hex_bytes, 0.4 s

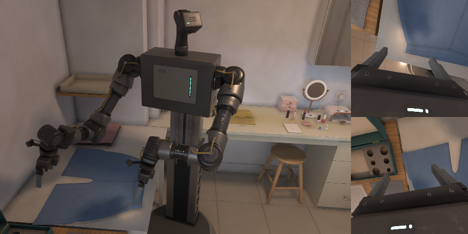R -539 794 959, -28 96 0, 0 0 100, 110. L -148 911 1031, -32 95 -2, 0 2 100, 110. Base. Camera 1062, 1 46 89, 100 -3 0

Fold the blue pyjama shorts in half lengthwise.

8008008008008008000008848E38397CA8457ED000800800800
